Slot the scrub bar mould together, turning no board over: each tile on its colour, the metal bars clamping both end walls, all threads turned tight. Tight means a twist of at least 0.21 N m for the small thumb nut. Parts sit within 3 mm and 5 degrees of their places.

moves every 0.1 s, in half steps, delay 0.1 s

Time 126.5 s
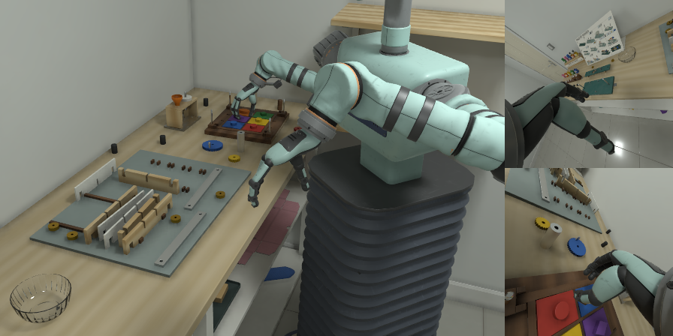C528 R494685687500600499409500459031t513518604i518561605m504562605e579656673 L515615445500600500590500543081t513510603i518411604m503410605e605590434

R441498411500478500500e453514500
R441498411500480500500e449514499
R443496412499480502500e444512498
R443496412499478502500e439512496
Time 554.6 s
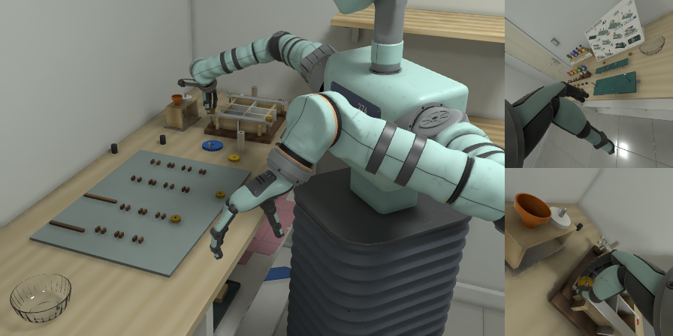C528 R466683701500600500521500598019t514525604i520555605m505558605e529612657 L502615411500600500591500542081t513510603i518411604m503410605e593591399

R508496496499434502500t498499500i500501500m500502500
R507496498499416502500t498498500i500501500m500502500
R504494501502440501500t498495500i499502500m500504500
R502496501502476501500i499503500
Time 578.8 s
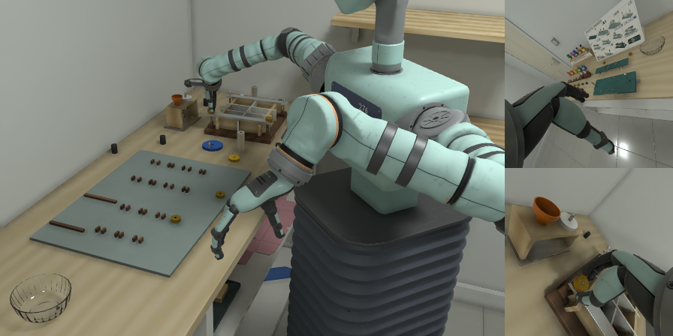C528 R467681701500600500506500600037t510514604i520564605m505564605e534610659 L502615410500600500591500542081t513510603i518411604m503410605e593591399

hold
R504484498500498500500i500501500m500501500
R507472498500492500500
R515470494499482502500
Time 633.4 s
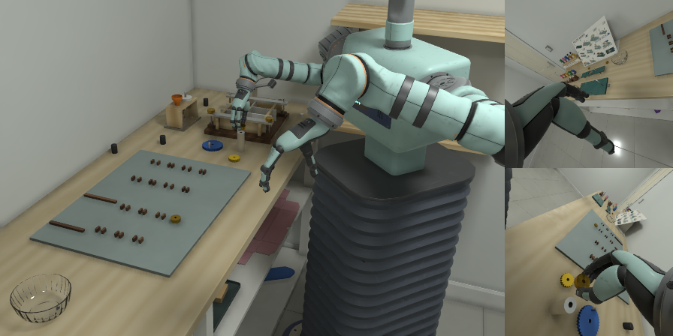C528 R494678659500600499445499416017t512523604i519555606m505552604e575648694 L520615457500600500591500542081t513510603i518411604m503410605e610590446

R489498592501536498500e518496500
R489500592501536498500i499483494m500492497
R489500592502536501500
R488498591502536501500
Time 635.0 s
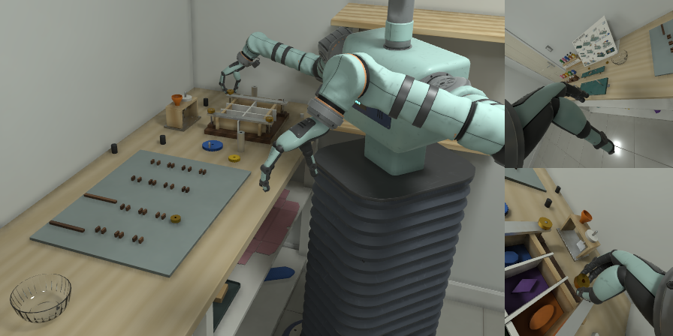C528 R482677739500600499400500507017t512524604i522554605m505552605e564642698 L520615457500600500591500542081t513510603i518411604m503410605e610590446

R496500533503514500500
R500500518503508500500
R502498507t506525490i495482493
hold
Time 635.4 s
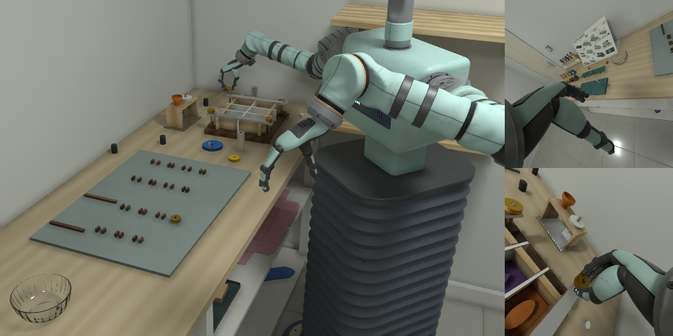C528 R482678745500600500401500517017t512524604i522554605m505552605e562641699 L520615457500600500591500542081t513510603i518411604m503410605e610590446

hold
hold
Rt503526490i499482494m500494498
hold
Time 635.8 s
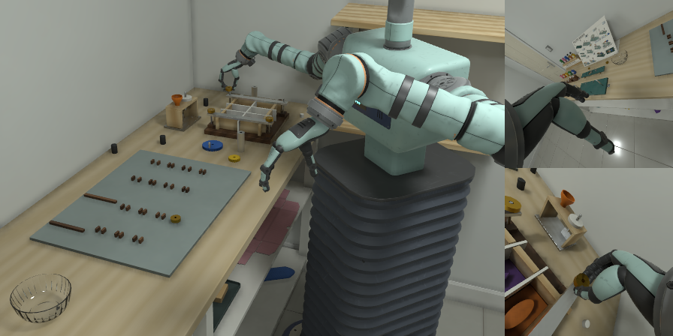C528 R482678745500600500401500517017t515523604i518555605m505550604e562641699 L520615457500600500591500542081t513510603i518411604m503410605e610590446

hold
Rt501526490i498481493
hold
R501494498
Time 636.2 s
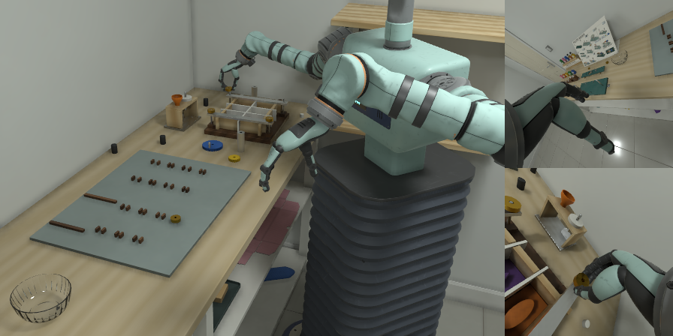C528 R482678745500600501401500517017t515523604i520555606m505551605e562641699 L520615457500600500591500542081t513510603i518411604m503410605e610590446

hold
hold
Rt501525490
hold
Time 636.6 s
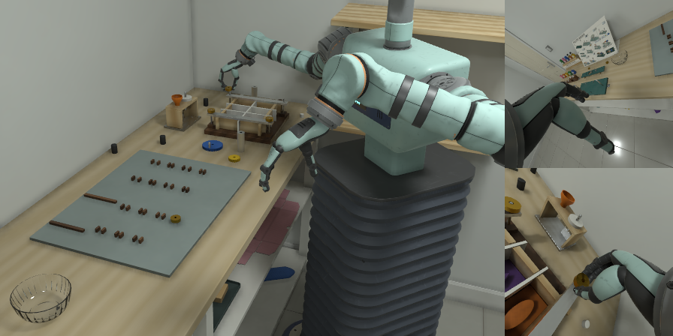C528 R481678745500600501401500517017t514523604i520555606m505551605e562641699 L520615457500600500591500542081t513510603i518411604m503410605e610590446

R503496500499500502500
R506498508496500502500
R510502516493500502500
R508500512
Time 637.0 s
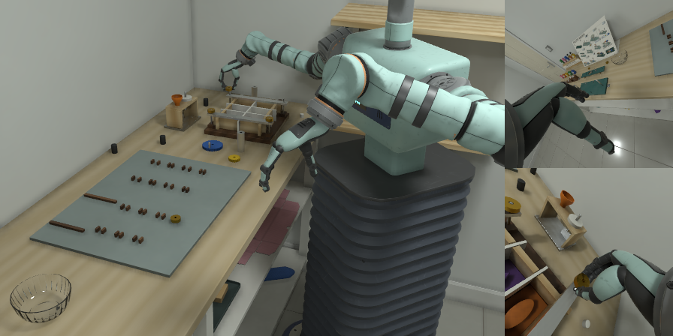C528 R482678747499600498401500517017t513524604i520555606m505552605e560640699 L520615457500600500591500542081t513510603i518411604m503410605e610590446

hold
hold
hold
hold
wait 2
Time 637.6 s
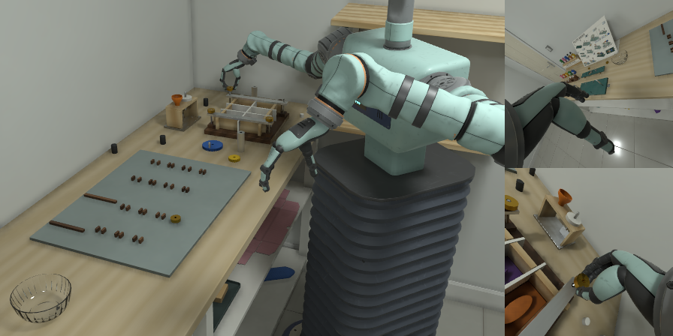C528 R483679748499600497401499517017t512524604i520555606m505552605e560640699 L520615457500600500591500542081t513510603i518411604m503410605e610590446

R501498498499500502500
R503498497497502503500
R504498498
R503498500499500502500
R501498498
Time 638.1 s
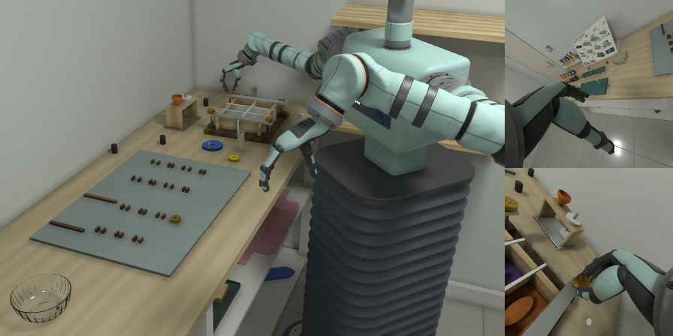C528 R483679747498600496402498518017t512524604i520555606m505552605e560641699 L520615457500600500591500542081t513510603i518411604m503410605e610590446

R501500498
R503500500
R503500500
hold
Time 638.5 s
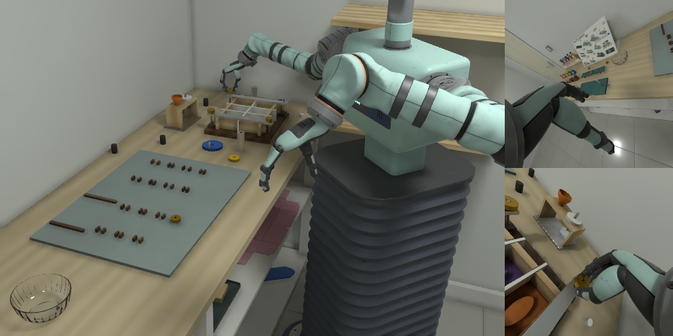C528 R483680747497600495402498517017t512524604i520555606m505552605e560641699 L520615457500600500591500542081t513510603i518411604m503410605e610590446

hold
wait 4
R503500500
hold
R500498500
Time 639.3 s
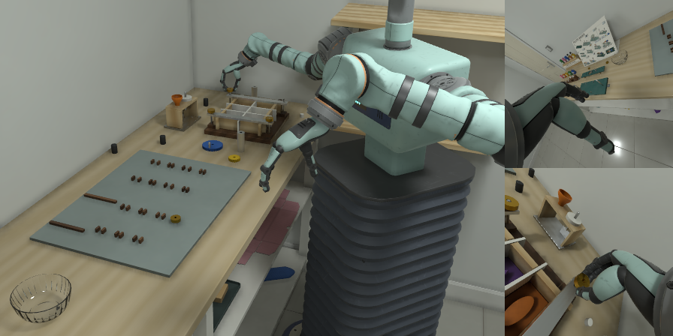C528 R483680747497600496402498517017t512524604i520555606m505552605e560641699 L520615457500600500591500542081t513510603i518411604m503410605e610590446

R502496501
hold
R503494500
R504494498
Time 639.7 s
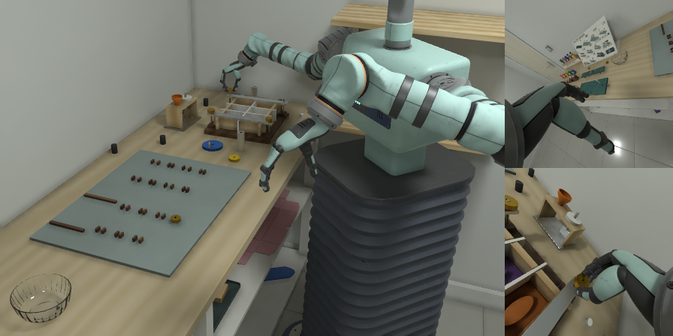C528 R483680748497600495402498517017t512524604i520555606m505552605e560641699 L520615457500600500591500542081t513510603i518411604m503410605e610590446

R504496498
R504498498
R501500498
R501500498
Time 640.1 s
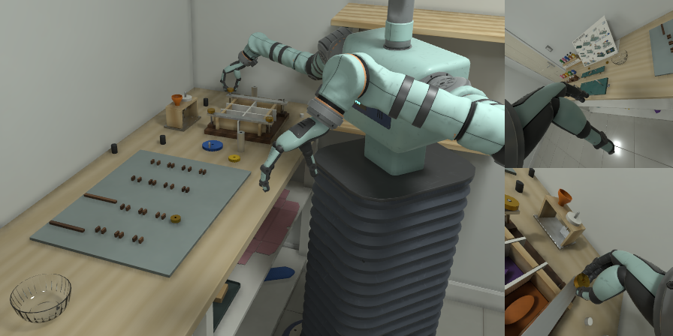C528 R483680747497600496402498517017t512524604i520555606m505552605e561641699 L520615457500600500591500542081t513510603i518411604m503410605e610590446

hold
R500500500
R500498497
R500496497
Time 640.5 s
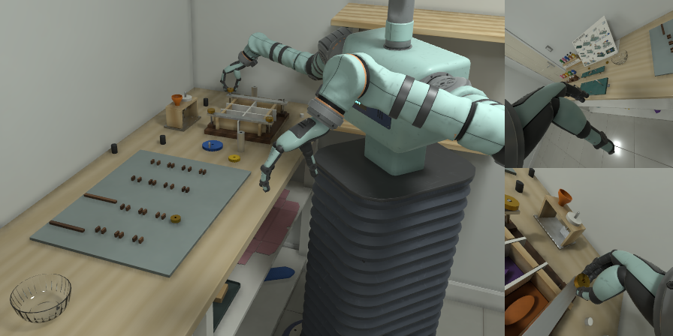C528 R483680747497600496402498517017t512524604i520555606m505552605e560641698 L520615457500600500591500542081t513510603i518411604m503410605e610590446

R498496499
R497494500
hold
R501498498
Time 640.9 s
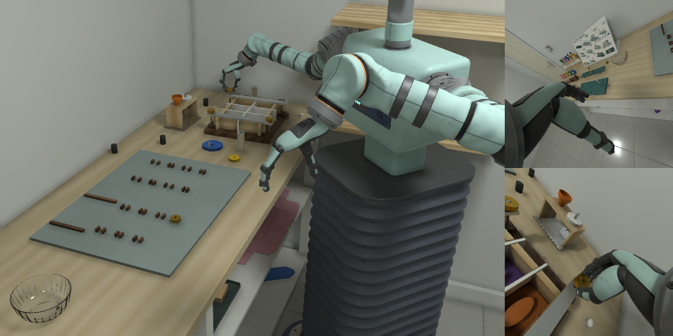C528 R482680747497600495402498517017t512524604i520555606m505552605e560641699 L520615457500600500591500542081t513510603i518411604m503410605e610590446

R501500498
R501500498
R503500500
R506500499
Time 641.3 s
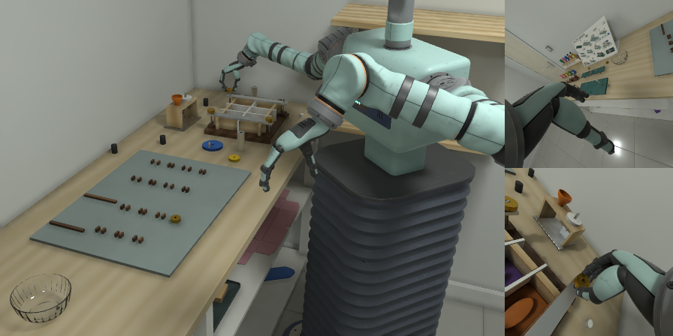C528 R482680747497600496402498517017t512524604i520555606m505552605e560641698 L520615457500600500591500542081t513510603i518411604m503410605e610590446

R504500501
R502498504
hold
R504496501
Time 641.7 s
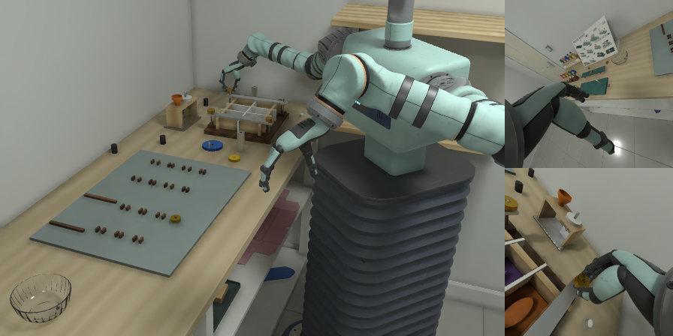C528 R482680748497600495402498517017t512524604i520555606m505552605e560641699 L520615457500600500591500542081t513510603i518411604m503410605e610590446

R504492501
R503494500
Rt504524491i497481492m500492497
R501500498
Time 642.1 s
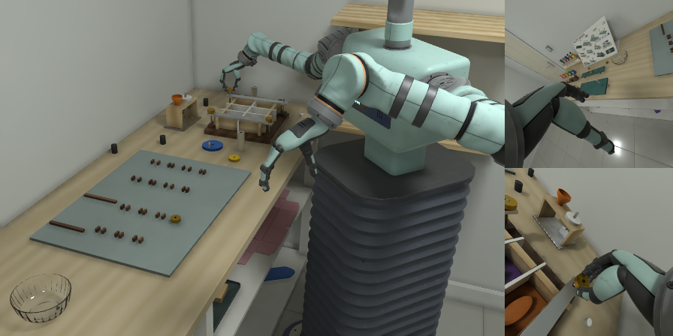C528 R483680748497600495402498517017t512524604i520555606m505552605e560641699 L520615457500600500591500542081t513510603i518411604m503410605e610590446

hold
R503500500
R503500500
R501500498
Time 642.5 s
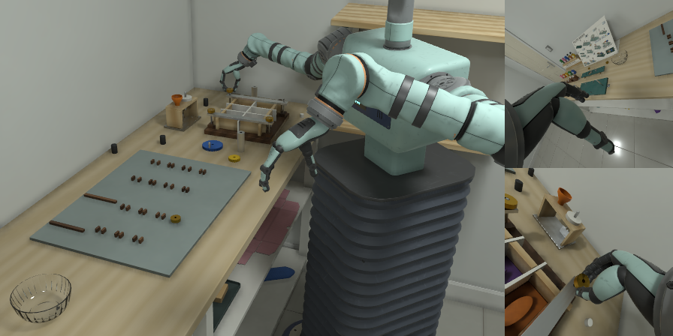C528 R482681748497600496402498517017t512523604i519555605m506552605e560641698 L520615457500600500591500542081t513510603i518411604m503410605e610590446

R501500498
R503500500
R503500500
R501500498
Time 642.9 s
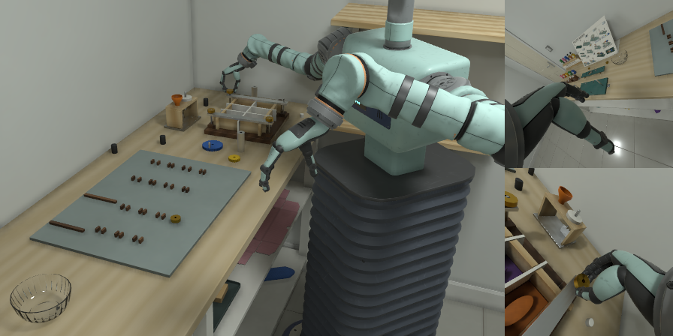C528 R482682748497600496402498517017t513523604i519555605m506552605e559642698 L520615457500600500591500542081t513510603i518411604m503410605e610590446

R501500498
R503500500
R503500500
R503502500
hold
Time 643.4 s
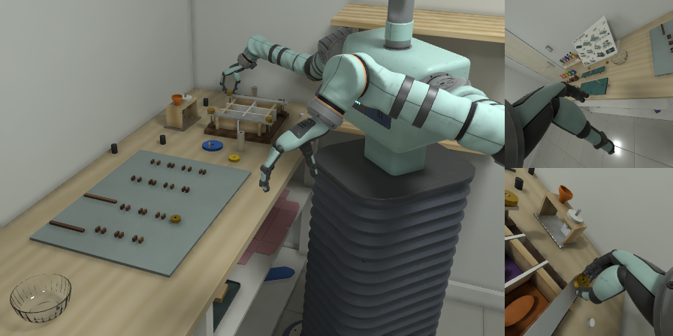C528 R482683748497600496402498517017t513523604i519555605m506551605e559642698 L520615457500600500591500542081t513510603i518411604m503410605e610590446

R501504498
R501502498
hold
hold
R500496500
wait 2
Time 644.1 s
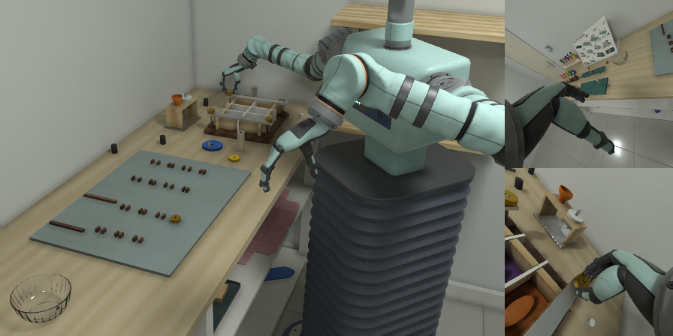C528 R482682748497600496402498517017t513523604i519555605m506551605e559642698 L520615457500600500591500542081t513510603i518411604m503410605e610590446

Rt502525491
hold
Rt502524491i498483493m499494497
R501498498500510500500t501512497i499492498m500497499
R503496500500526500500t501500500i500501500m501500500
R502496501498550499500t501500500m501500500
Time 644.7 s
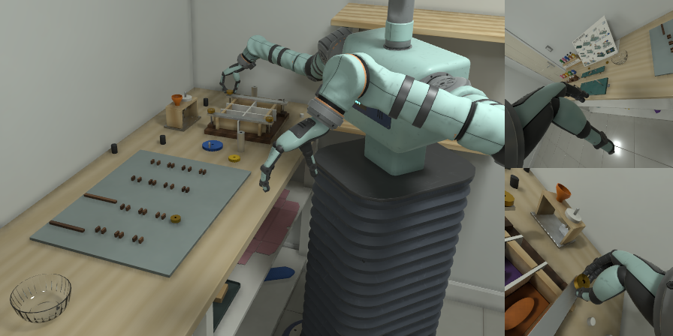C528 R482682748497600496404498527019t512522605i519555605m506552605e561642698 L520615457500600500591500542081t513510603i518411604m503410605e610590446

R503498500498574496500e525506497
R501496498498588496500i500499500
R500496497498592496500t502507499m499498499
R500498497498592496500t502512498i500496499m499496499e468518489
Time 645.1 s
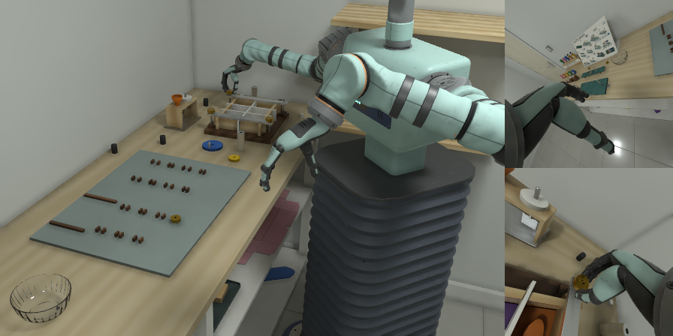C528 R483682748498600495438502578021t511520605i519556605m506552605e563644697 L520615457500600500591500542081t513510603i518411604m503410605e610590446

R498496499498590496500t504517496i500494498m499494498
R497496500498590496500i500494498
R497496500498592496500i500495499
R497496500498592496500t506515496i500497499
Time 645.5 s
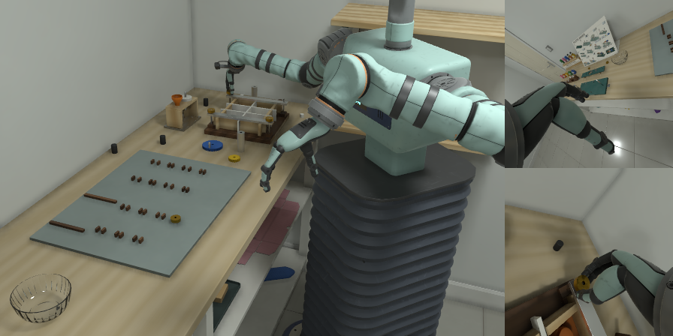C528 R483682747497600495502505600019t509521605i520553605m505551605e550648693 L520615457500600500591500542081t513510603i518411604m503410605e610590446

R496496502499592494500t506513497m500496498
R496496502498588493500t507512498i499499500m500497499
R496496502497582495500t508512498
R499496502498558496500
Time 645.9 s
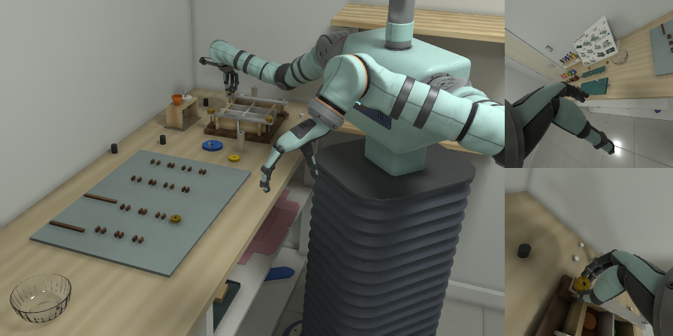C528 R483682747497600496563505577020t508520605i519554605m505552605e528645686 L520615457500600500591500542081t513510603i518411604m503410605e610590446

R499496502500526497500t509511498i500499500
Rt507509499i500499500m500497499
Rt507508499
Rt506507499i500500499m500498499
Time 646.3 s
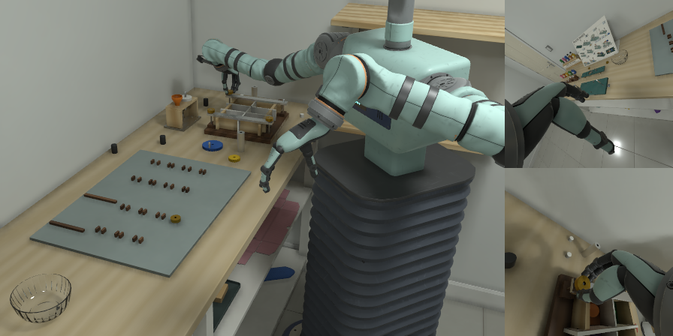C528 R482682747498600496572504569020t509521605i519554605m505552605e524642685 L520615457500600500591500542081t513510603i518411604m503410605e610590446

R499498502499490502500t503503500i500500499m500499500
R498498499499474502500t500501500i500500501m501500500
R500498497500448503500t500499500i500501501m500501500
R501498498502418504500t499498499i500501500m500501499e595532529
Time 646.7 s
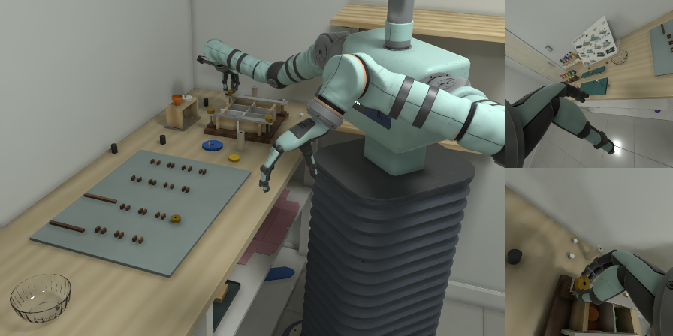C528 R482682747497600496556504583022t509520605i520556606m505554606e531647686 L520615457500600500591500542081t513510603i518411604m503410605e610590446

R501498498502402504500t500497499i500502499m500501499
R503498497499400504500t500496500i500503500m500503500
R503498497499398504500t501497500i500505500m500506500
R503496500502398504500t502499500i500503500m500506500
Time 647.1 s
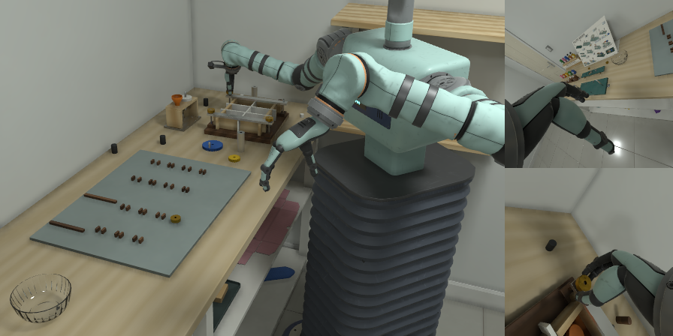C528 R482683747498600496484504599029t509516605i520559605m505558606e554648694 L520615457500600500591500542081t513510603i518411604m503410605e610590446

R503496500501398506500t503501500m500503500
R503496500501398506500
R504496501502400507500
R503496503502400507500t501501500
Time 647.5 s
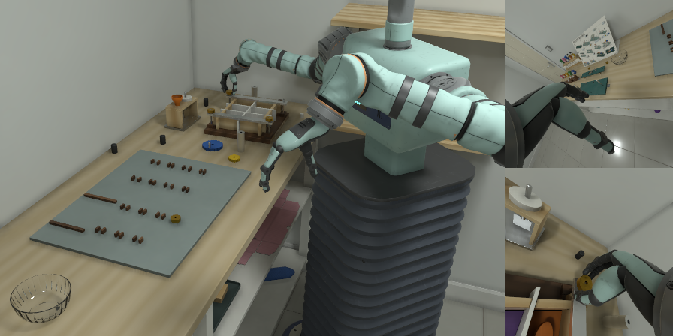C528 R482683746498600496426502567031t512517605i520560605m505561606e564644697 L520615457500600500591500542081t513510603i518411604m503410605e610590446

R503496503501400506500
R502496501502400504500
R500496500503408505500
R500494500503422505500
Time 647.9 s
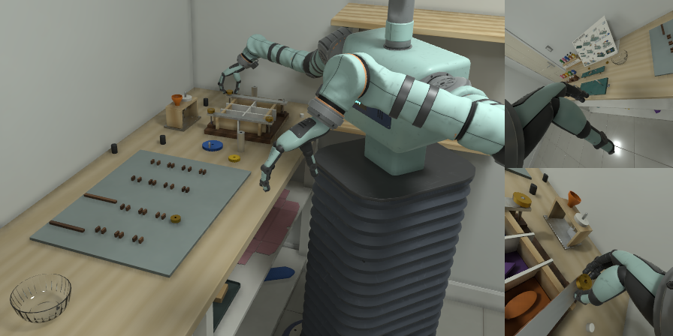C528 R482683747498600495400498499030t512518605i520560605m505561606e558640699 L520615457500600500591500542081t513510603i518411604m503410605e610590446

R501494498502450504500
R503494497500480500500
hold
R503496500500500500500
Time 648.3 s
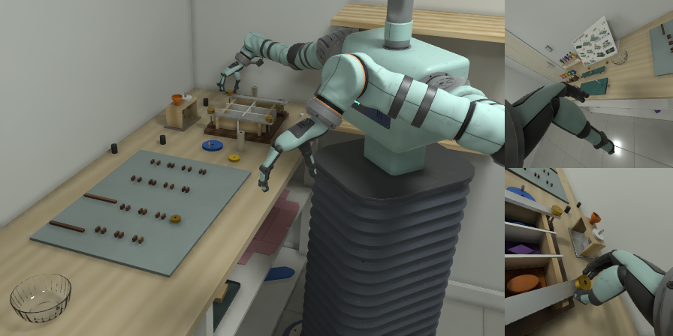C528 R482682747497600495405496468030t512518605i520560605m505561606e544633699 L520615457500600500591500542081t513510603i518411604m503410605e610590446

hold
R503496500
hold
Rt500501500m500499500
Rt500505500i500496500m500494500
R503496500500504500500
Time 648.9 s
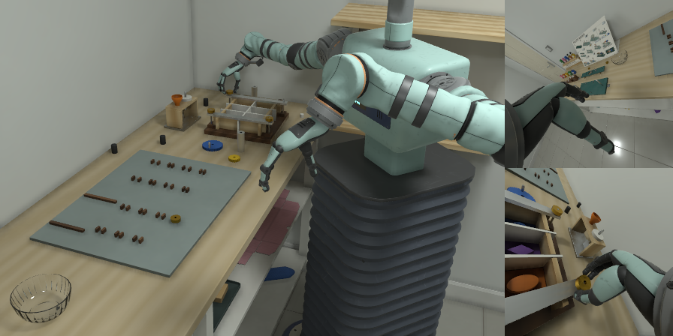C528 R482682747497600495405496468029t513518605i520560605m505561606e544632699 L520615457500600500591500542081t513510603i518411604m503410605e610590446

R503496500500514500500t500505500i500496500m500494500
R501496498500528500500t500501500i501500500m500499499
R503496500500552497500t501512497i500496499m500495498
R503498500498578496500t503521493i499492497m500492496e581536496
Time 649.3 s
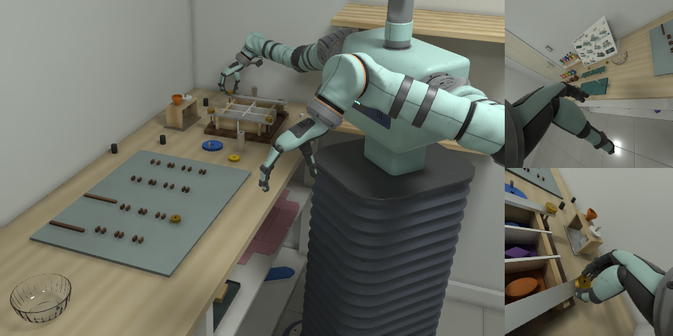C528 R482683747498600496401497485023t512521605i520557605m505555605e554637700 L520615457500600500591500542081t513510603i518411604m503410605e610590446

R501496498497592497500t504525491i498489497m500489496
R500494497497596497500t504524490i498489496m500489495e555506499
R500496497497596497500t505526489i498488496m499489495
R498496496497596497500t505524490e501508496
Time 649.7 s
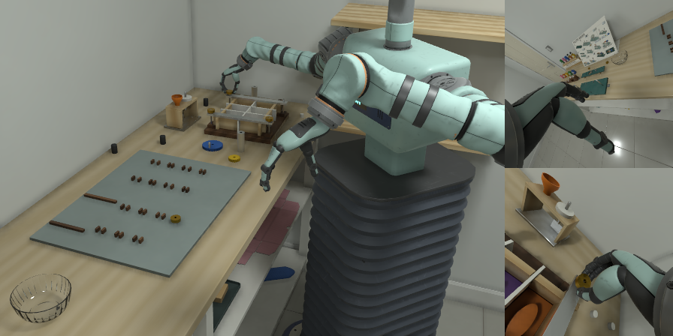C528 R482683747498600495410500544018t511524604i520556605m505554605e565640699 L520615457500600500591500542081t513510603i518411604m503410605e610590446

R498494496498598496500t505523491i499489497m499490496
R498494499498598496500t505522492m500491497
R497494500498598496500t505521492i499490497
R497494500498598493500t505520493i499491497m501492497
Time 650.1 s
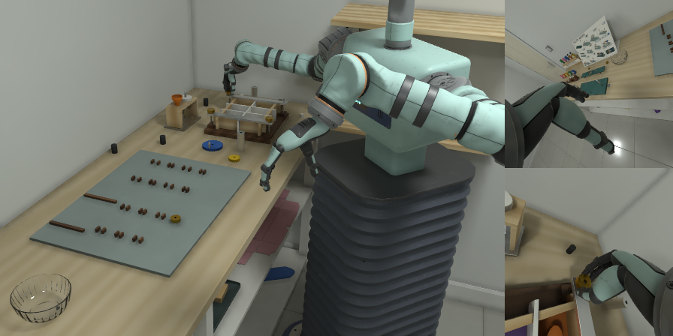C528 R482683747497600495463503593018t511524604i520555605m504554604e561642698 L520615457500600500591500542081t513510603i518411604m503410605e610590446

R497494500498598493500t504519494i499493498m501494498
R497494500497598495500t504517495
R497494500497592495500t505517495i499495499m500495498
R497494500497584495500t506516495
